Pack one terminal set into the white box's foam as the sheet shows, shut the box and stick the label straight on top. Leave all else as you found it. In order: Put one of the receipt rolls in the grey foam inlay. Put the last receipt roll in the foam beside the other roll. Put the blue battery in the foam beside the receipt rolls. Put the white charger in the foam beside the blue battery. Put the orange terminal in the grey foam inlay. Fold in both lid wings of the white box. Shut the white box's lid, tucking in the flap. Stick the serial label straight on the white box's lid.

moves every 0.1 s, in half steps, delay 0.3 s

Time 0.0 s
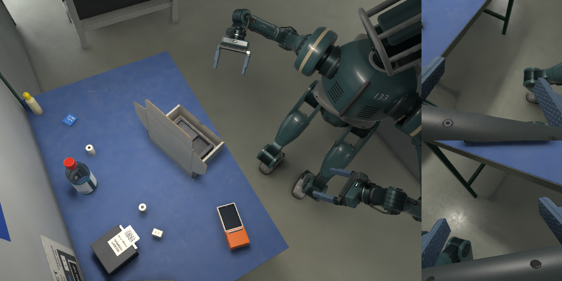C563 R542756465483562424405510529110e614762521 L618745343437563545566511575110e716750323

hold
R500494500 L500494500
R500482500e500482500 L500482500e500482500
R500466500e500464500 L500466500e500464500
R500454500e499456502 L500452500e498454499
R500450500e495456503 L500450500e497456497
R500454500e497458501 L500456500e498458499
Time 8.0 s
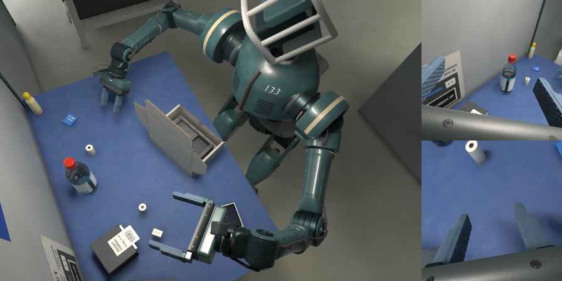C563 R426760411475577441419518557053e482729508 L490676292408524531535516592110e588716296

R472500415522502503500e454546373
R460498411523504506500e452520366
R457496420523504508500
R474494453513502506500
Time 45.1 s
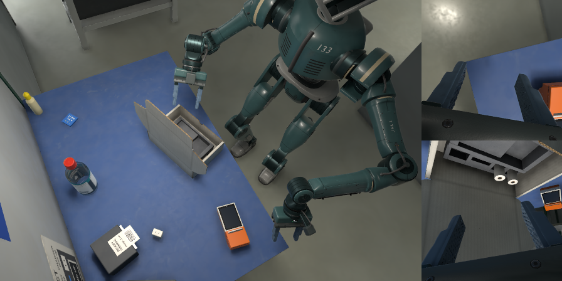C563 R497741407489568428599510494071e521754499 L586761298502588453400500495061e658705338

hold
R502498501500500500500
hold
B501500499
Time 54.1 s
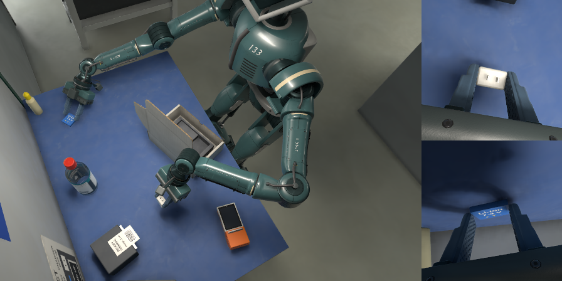C563 R384782414463566435587500451042e472726476 L483759325463588471439500579033e575703319

R519448506509484516500 L547436474
R525460506512478521500 L549434472
R527466507515476524500 L549434472
R529470508515476524500 L540444475
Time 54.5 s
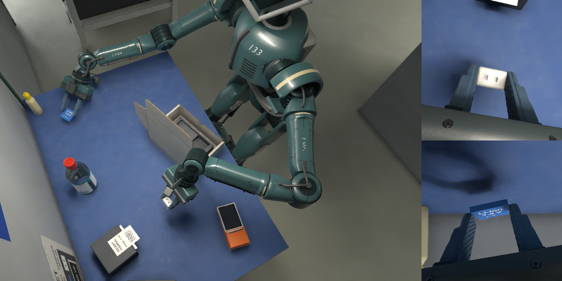C563 R386772415463567436589506455042e474733481 L490750321463588471439500579033e582700318

R529472508515476524500 L519472487
R529474508515474524500 L505494497500500500500
R530476506516474522500e508514520
R530478506516476522500e506512519
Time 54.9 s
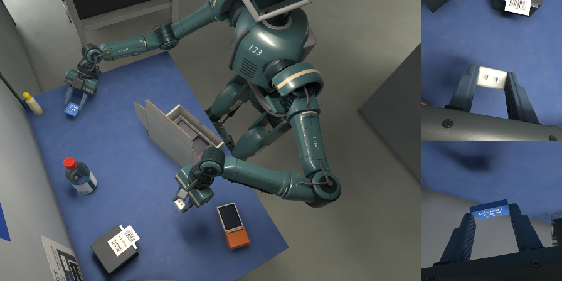C563 R392765417462567437593526473042e476739489 L499737316463588471438500579033e592697318

R532478504518476523500
R532482504518476523500
R532482504518476523500
R534484505518476521500
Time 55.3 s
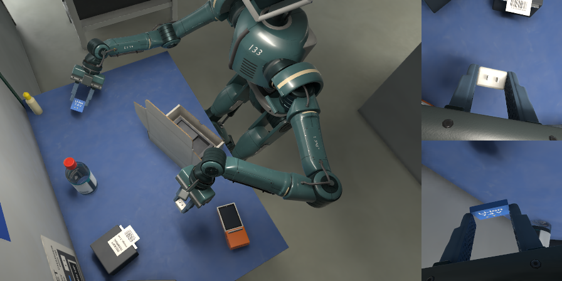C563 R399760418462568438589545494042e478743494 L500737316463588471439500579033e593697318

R535484503518476521500
R533486503518476521500
R535488501518474521500
R535488501518474521500
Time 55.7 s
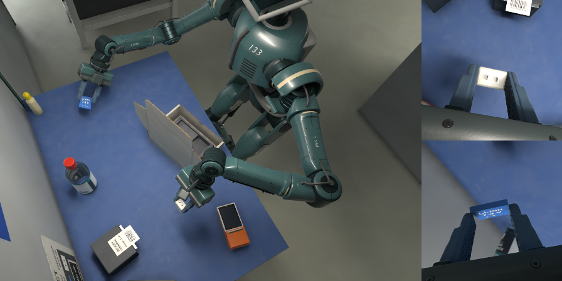C563 R406756419461570441579558517042e479744500 L499737316463588471439500579033e593697318

R535488501518476521500
R535490503518476521500
R535490503518476521500
R537492502518476521500
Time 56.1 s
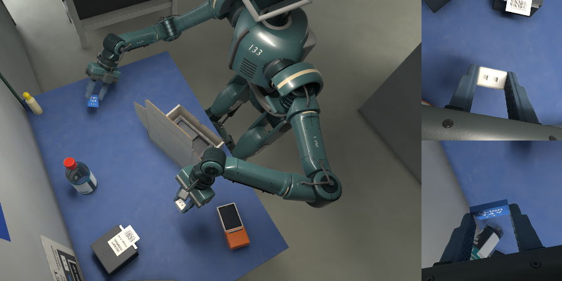C563 R414753420460572443564566539042e479744504 L499737316463588471439500579033e593697318

R537492502519476519500
R535492501519476519500
R535492501519474519500
R535492503521474520500
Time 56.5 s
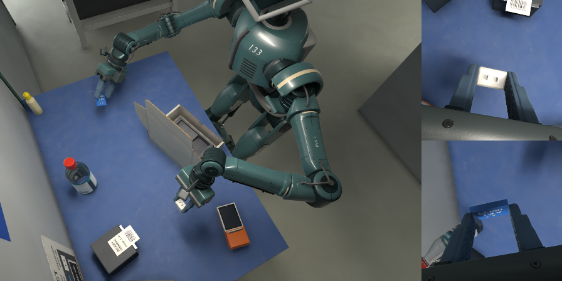C563 R422751420458573446544568559042e478743508 L499737316463588471439500579033e593697318

R535492503520476522500
R535494503520476522500
R535494503519476519500
R535492503520476517500
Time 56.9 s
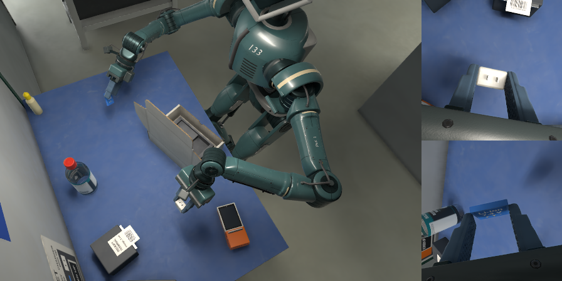C563 R429750421457575449521563575042e477741512 L499737316463588471439500579033e593697318

R535490503521476518500
R534490505521474520500
R532492504519474519500
R532490506519476519500
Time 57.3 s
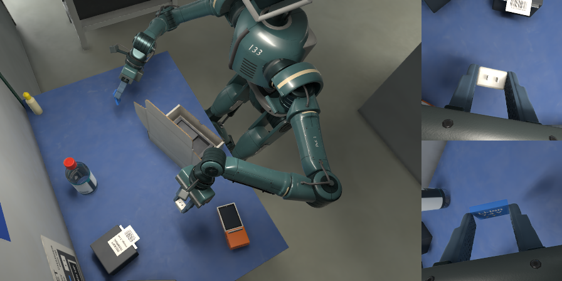C563 R437748421454575453498552585042e476739514 L499737316463588471439500579033e593697318

R532488506521476518500
R532486506521476518500
R529484508520474517500
R528484510520474517500
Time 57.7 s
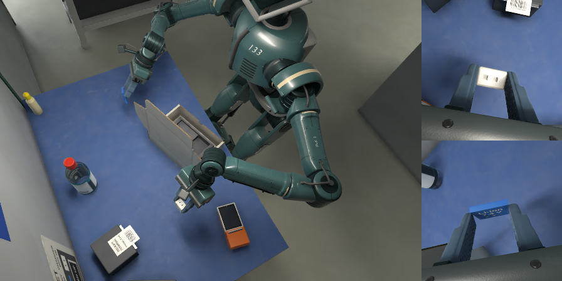C563 R444746423452575455475537589042e475736515 L499737316463588471439500579033e593697318

R528480510521474520500
R527480509521476520500
R527480509520476517500
R520482509516480514500
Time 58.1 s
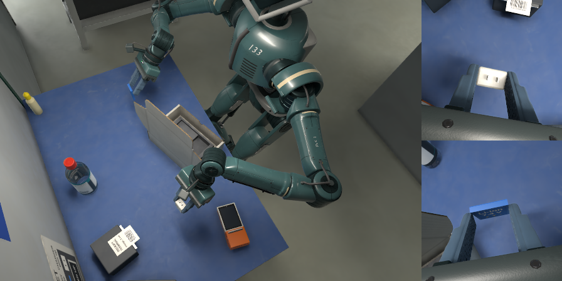C563 R451743424450575458454518587042e473732516 L499737316463588471439500579033e593697318

R511490506510488508500
hold
hold
B499500501
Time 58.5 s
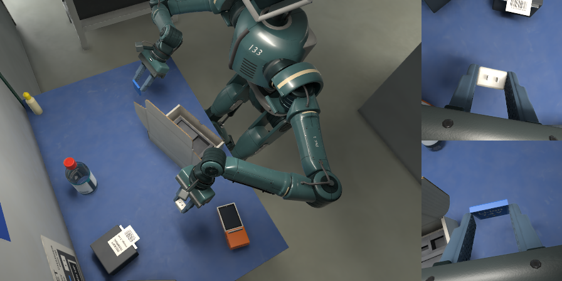C563 R456738426447574459439500579042e470727516 L499737316463588471439500579033e593697318

B493503505
B480508514
L503498499 B466513524
B455517531
B448519535
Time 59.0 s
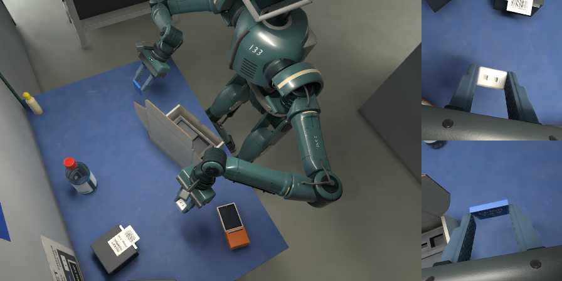C563 R457739426448575459438500579042e471727516 L501737316464589471438500579033e595697318

B448519536
B453518533
B463514526
B476509517
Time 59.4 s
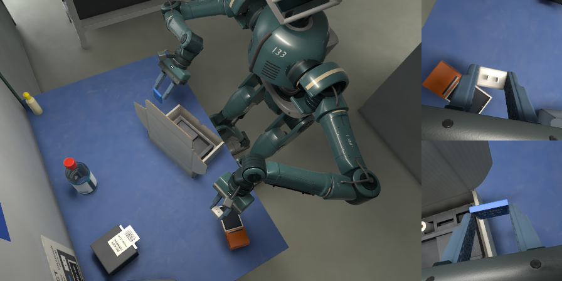C563 R479739417451575455432500573042e485727508 L532737311466588468432500573033e625697322

B490504508
hold
hold
hold
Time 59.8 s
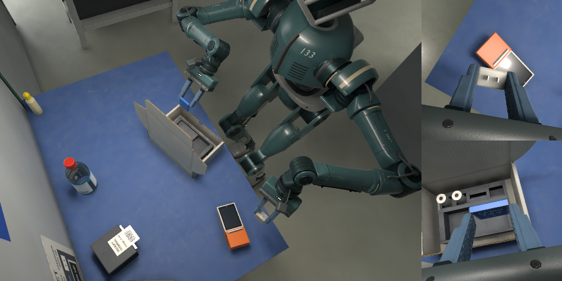C563 R501738410455574451426499567042e499727501 L563737309468588465426500567033e654697328

hold
hold
hold
R492526468
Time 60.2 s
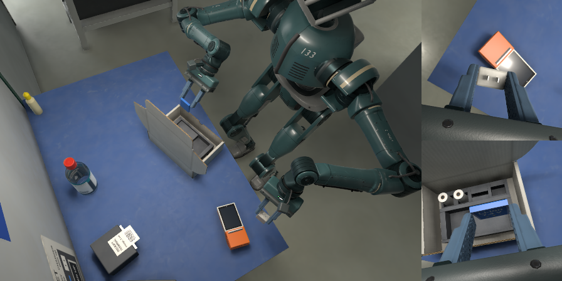C563 R500738410455575451426500567042e499727501 L563737309469588465426500567033e654697328

R484550435
R482564422
R481566426498500499500
R479570438
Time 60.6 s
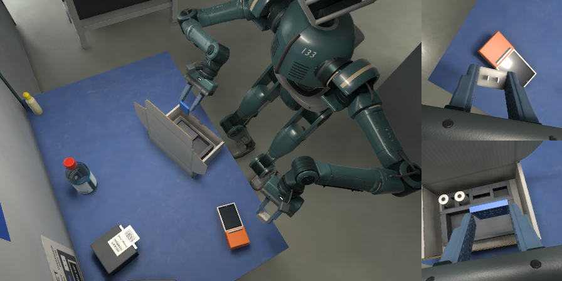C563 R499742405455575451426500567042e499728499 L563737309469588465426500567033e655697328

R479572449
R480568464
R483560475
R491536489
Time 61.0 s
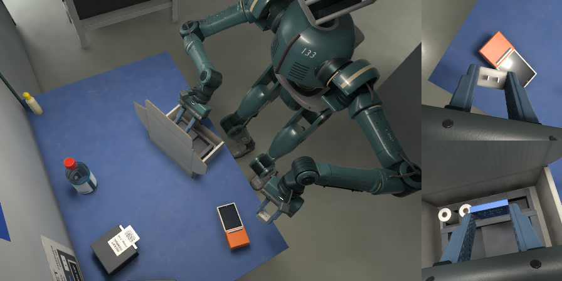C563 R495757391456575451426500567042e503733490 L563737309469588465426500567033e655697328

R497510497
hold
hold
hold
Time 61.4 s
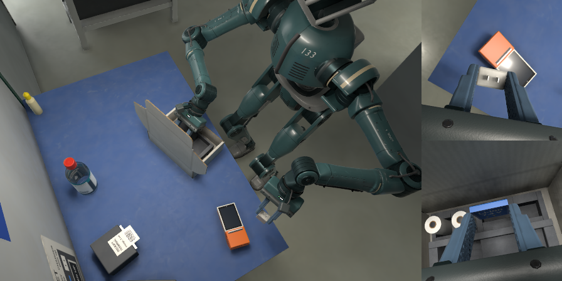C563 R492767386456575450426501567042e505737487 L563737309469588465426500567033e655697328

R500514500
R500526500
R500530500
R500526500
R500524500
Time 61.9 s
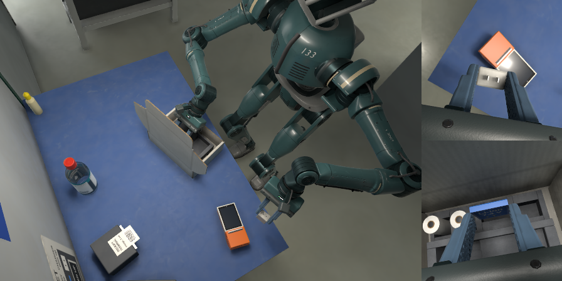C563 R492769386456575451426501567042e506738487 L563737309469588465426500567033e655697328

R500522500
R500514500
hold
hold
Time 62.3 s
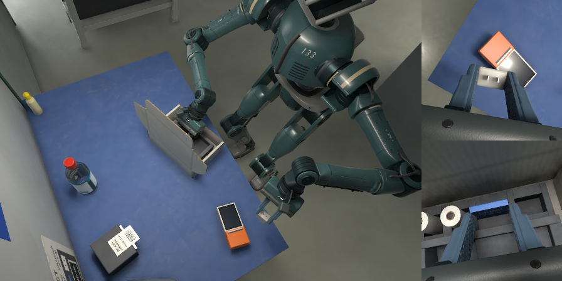C563 R492774386456575451426501567042e507740488 L563737309469588465426500567033e655697328

R500500500500500500510 L475490536503500499500
R500500500500500500504 L450480574505500497500
L439476589505500497500
L437480588
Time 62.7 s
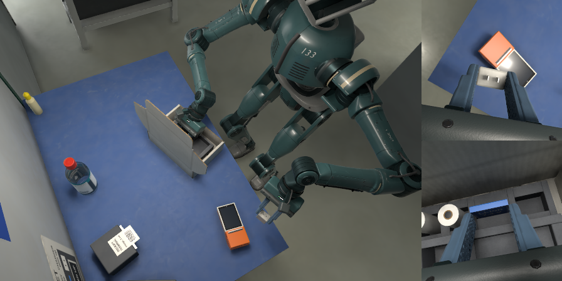C563 R492775386455574450426501567042e508741488 L563737310469589465425500567033e655697328

R500494500 L435486586503500499500
R500484500 L436492584503500497500e404490502
R499456502 L433498585e402486509
R497426508 L432502585
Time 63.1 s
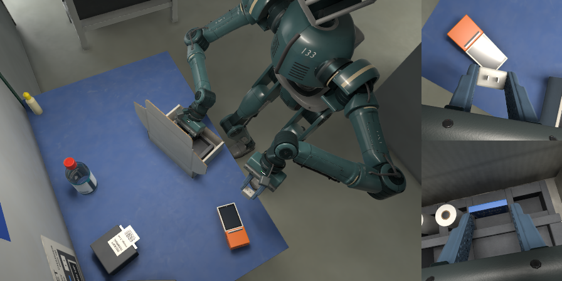C563 R492775386455574450426501567046e508741488 L549732328470590468426499567033e639696325

R490414528 L433506581
R483418551500500500494 L432508578501500498500
R478436573e478464566 L431516580
R473450588e482464587 L429520580
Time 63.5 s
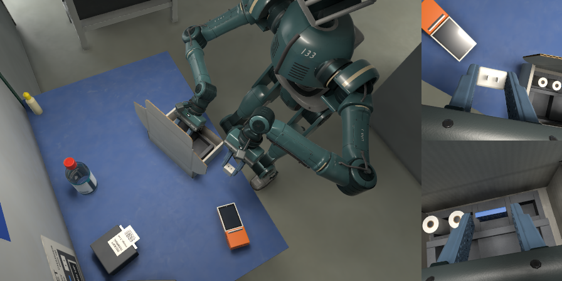C563 R492764388456574450426501567046e505738488 L535732346471591469425499567033e618694326

R469462597 L430524576497500501500
R471470600 L431528574
R470476602501500498500 L430534571497502501500
R470480602 L430538569
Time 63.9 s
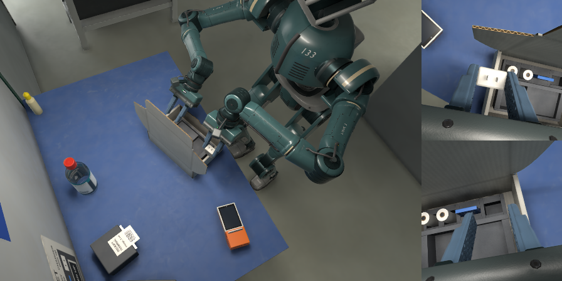C563 R486750404455574450426501567040e501730501 L520736364472591469425500567033e597694334

R468482603 L429544567497502503500
R468484603 L430546563
R469486604 L432550559499500504500
R469488604 L430554557499500504500
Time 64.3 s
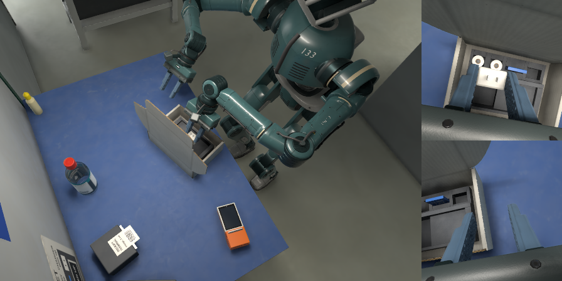C563 R480745427456574450426501567040e502723524 L504743379472590467426501567033e579697347

R469490604 L436560546499500504500
R471490598 L442564533499502504500
R482494561 L456566511499502504500
R493498521 L472560490
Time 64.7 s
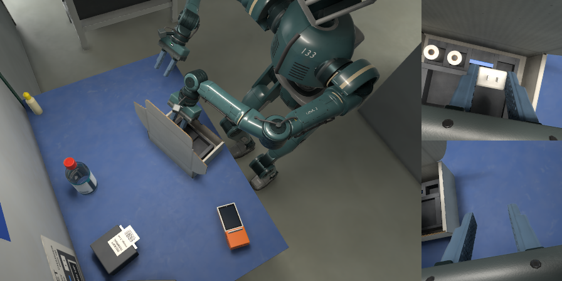C563 R473742449456574450426501567040e512711547 L490755392470589466426501567033e567702363

L487538487
hold
hold
hold
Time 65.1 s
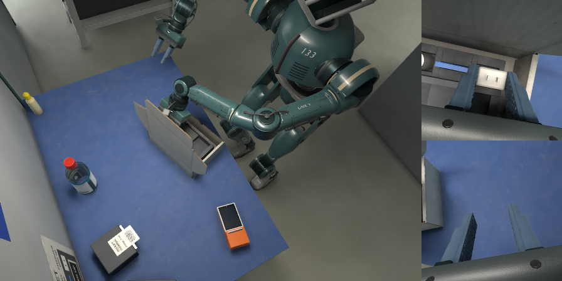C563 R470741460456574450426501567040e521700558 L481768394469588465426500567033e563709374

L499500497
R498502499
hold
hold
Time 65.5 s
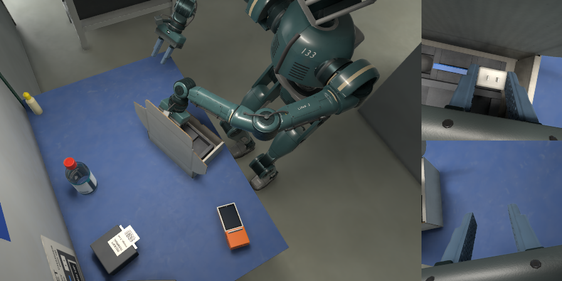C563 R470741460456574450426501567040e521700558 L481768394468588466426500568033e563710374

hold
L502514501
L503526499
L503530499
L503526499
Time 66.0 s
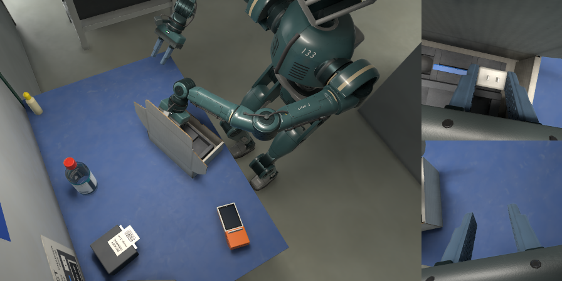C563 R470741460456574450426501567040e521700557 L481768394468588466426500568033e563710374

L500524500497500501500
L500522500
L500514500
hold
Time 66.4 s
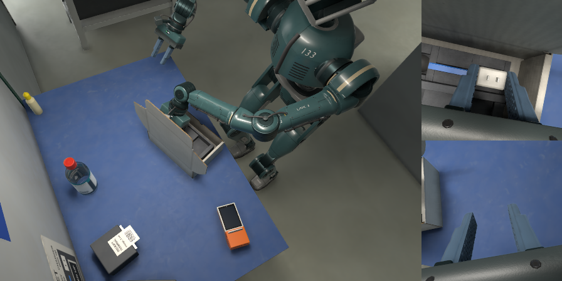C563 R470741460456574450426501567040e521700557 L482774394468588466426500568033e563713375

hold
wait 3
L497498501
hold
hold
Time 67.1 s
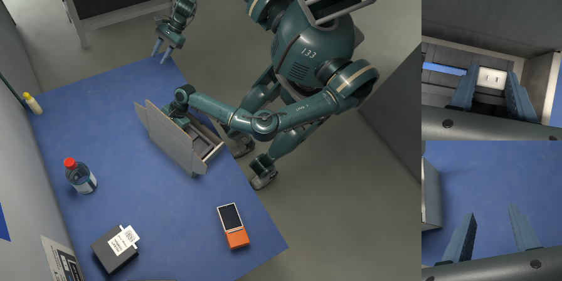C563 R470741460456574450426501567040e521700557 L482777393468588465426500568033e563714376

hold
L500500500500498500510
L500500500500498500504
L500500500
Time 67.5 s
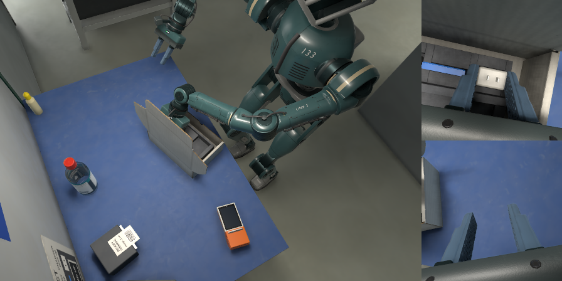C563 R470741460456574450426501567040e521700557 L481777394468588465426500568033e563714376

hold
L501498498
L501494498
L500486500
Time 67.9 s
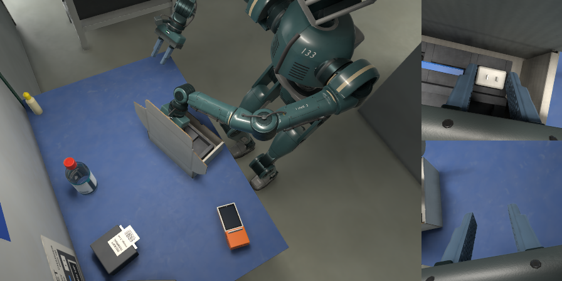C563 R470741460456574450426501567040e521700557 L481777394468588465426500567037e563714376

L502456501501502498500
L506428502501506496500
L523432499497516491500
L543450498494526485500
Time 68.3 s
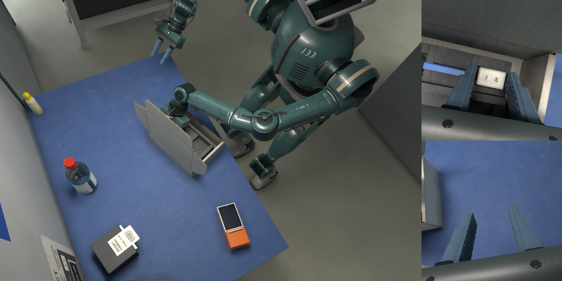C563 R470741460456574450426501567040e521700557 L481774394468588465426500567037e563713376

L552466496493530483500
L553472494494532481540
L554476489494534479540
L556478483494534481540
